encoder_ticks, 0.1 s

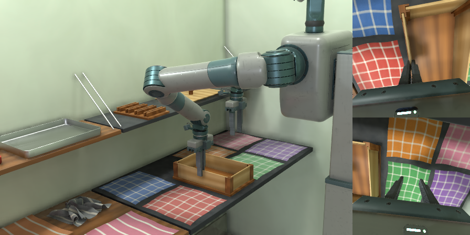R joints 73 49 -94 108 -106 77 -119, 550 -272 157, 0 0 -100, 0 -100 0, 55. L joints 85 21 -126 106 71 -55 92, 503 92 69, 1 -1 -100, -1 -100 1, 5. Torso joints 814. Base. Camera -551 1476 816, 63 -73 -27, -77 -64 -4
2882,2610,976,3281,842,2928,696,55,3010,2282,609,3249,2858,1425,3100,5,814,0,0,2048

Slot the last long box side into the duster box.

2882,2610,976,3281,842,2928,696,55,3010,2281,609,3249,2859,1424,3100,22,814,0,0,2048
